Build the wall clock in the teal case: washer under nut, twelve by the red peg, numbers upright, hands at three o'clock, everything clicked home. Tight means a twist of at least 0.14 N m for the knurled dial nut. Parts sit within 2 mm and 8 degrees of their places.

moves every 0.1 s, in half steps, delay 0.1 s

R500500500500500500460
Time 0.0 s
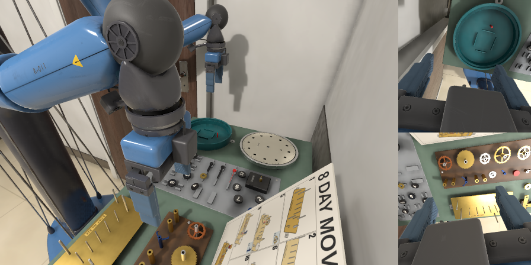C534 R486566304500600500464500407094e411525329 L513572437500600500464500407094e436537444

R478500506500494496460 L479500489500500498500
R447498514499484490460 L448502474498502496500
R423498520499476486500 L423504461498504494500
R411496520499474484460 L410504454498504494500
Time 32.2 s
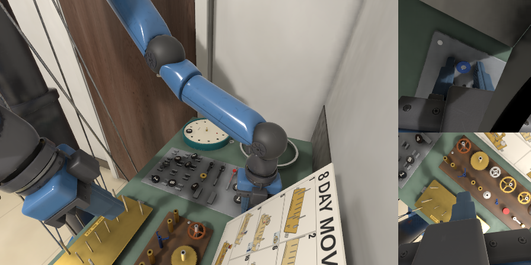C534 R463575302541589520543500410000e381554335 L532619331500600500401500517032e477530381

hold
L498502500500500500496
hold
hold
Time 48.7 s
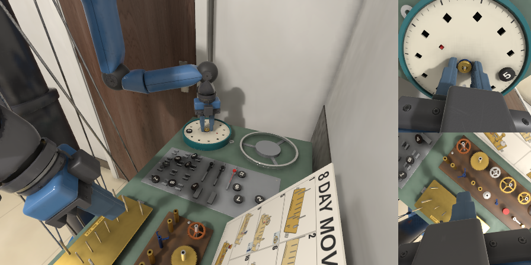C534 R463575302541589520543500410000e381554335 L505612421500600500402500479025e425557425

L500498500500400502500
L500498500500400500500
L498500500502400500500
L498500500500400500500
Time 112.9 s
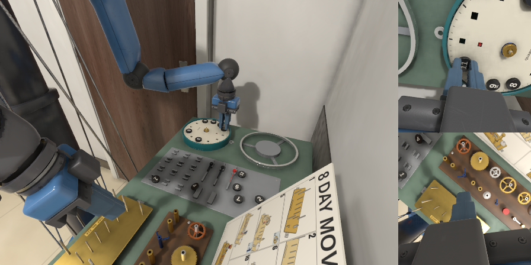C534 R463575302541589520543500410000e381554335 L522610422500600500411500545013e443556424

L500508500
L500516500
L500522500
L498528500
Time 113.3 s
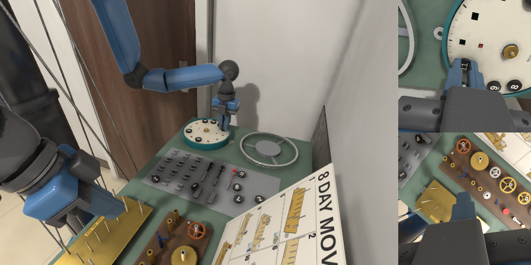C534 R463575302541589520543500410000e381554335 L522612422500600500411500545013e443556424

hold
hold
hold
L498530500
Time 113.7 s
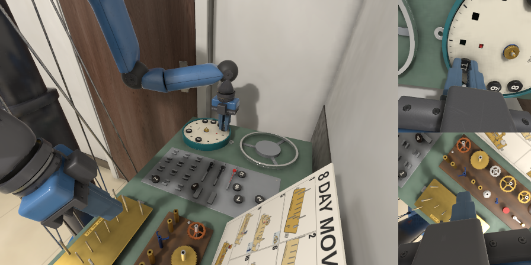C534 R463575302541589520543500410000e381554335 L523612422501600501411501545013e443556424

hold
L498526502
L498500502
L498470498498500502521
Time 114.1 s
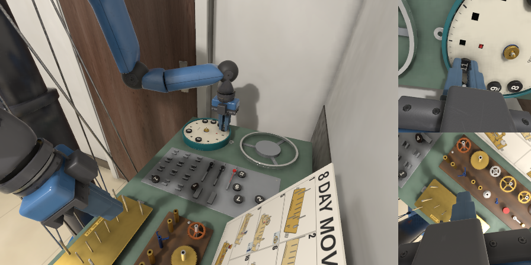C534 R463575302541589520543500410000e381554335 L522612422501600501411500545013e443556424

L504456472500498500500
L501466436500494500500
L500482410500492500500
L501492400500492500500
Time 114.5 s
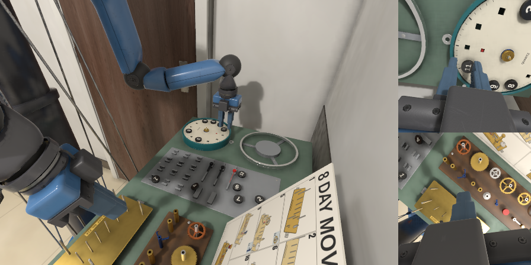C534 R464575302541589519543500410000e381554335 L523606415500600500410500543032e444556423

L503498398500492500500
L505500397498492500500
L507502397498492500500
L505500397498492500500
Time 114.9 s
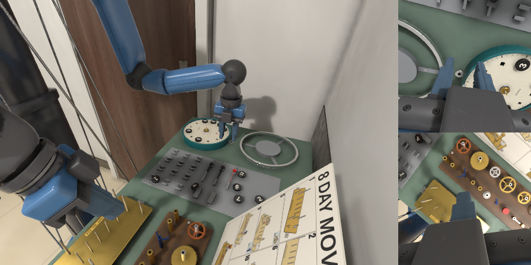C534 R463575302541589520543500410000e381554335 L523604393500600501407500537034e448555418

L503498398500492500500
L503498396500492500500
L503500396498492500500
L503500398498490500500
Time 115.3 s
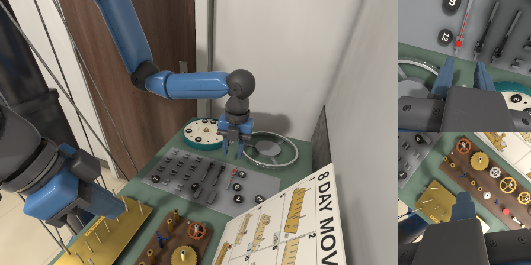C534 R463575302541589519543500410000e381554335 L524605369500600501405499531034e455552409

L505502397498490500500
L503508402498492500500
L502518422500494498500
L500528450500496498500
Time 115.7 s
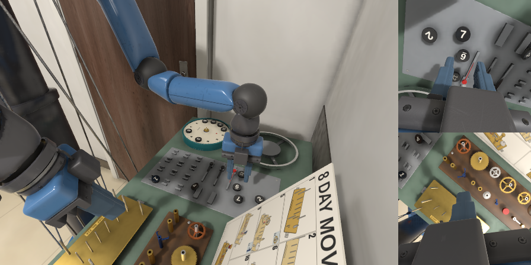C534 R463575302541589519543500410000e381554335 L524606346499600500403499524034e463546397

L500522476
L500508494498500500500
hold
L500500502
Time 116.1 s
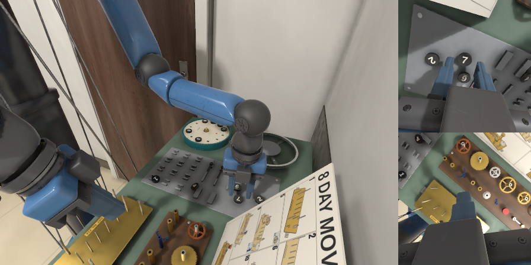C534 R463575302541589520543500410000e381554335 L524610339500600501403500523034e465543392

hold
L500518502
L498538504
L498534502
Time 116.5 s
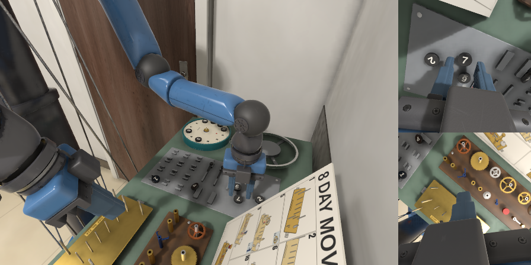C534 R463575302541589520543500410000e381554335 L524612340500600500403500523034e465543393

L500518500
hold
hold
L500500500500500500466
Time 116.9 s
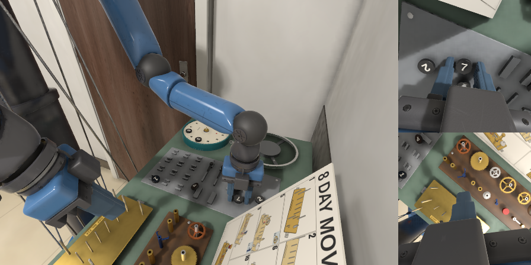C534 R463575302541589520543500410000e381554335 L524617340500600500403500523034e466543392

hold
hold
hold
hold
